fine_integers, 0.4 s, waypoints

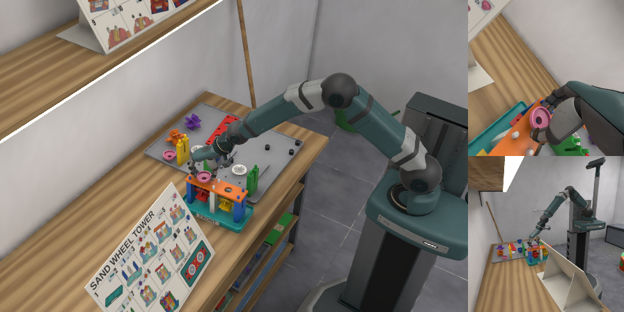R 258 -629 156, -1 0 -100, 30 -96 0, 44, tips 16 16 124, 21 75 125, 4 75 125. Base. Camera 1226 146 1332, -62 -42 -66, -58 81 3
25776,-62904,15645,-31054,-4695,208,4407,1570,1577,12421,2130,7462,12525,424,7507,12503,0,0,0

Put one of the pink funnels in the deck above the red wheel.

25746,-62828,14837,-31052,-4693,172,2909,1540,2344,12355,2105,7044,12467,433,7284,12450,-2,0,9
